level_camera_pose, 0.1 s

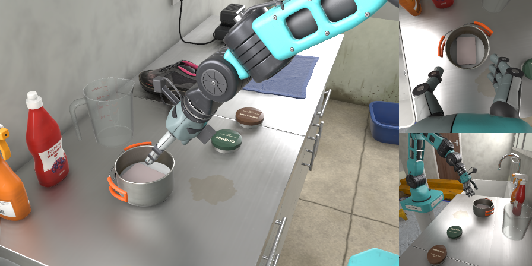R -65 470 624, -47 84 28, 51 0 86, 82, tips 0 -48 122, 19 48 123, 0 48 123, -19 48 123. Camera 619, 0 58 82, 100 0 0
R484618406453584528551500586082t500500500i500500500m500500500r500500500

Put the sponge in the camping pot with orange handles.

R489614403453584528551500586103t500487500i500512500m500512500r500509500
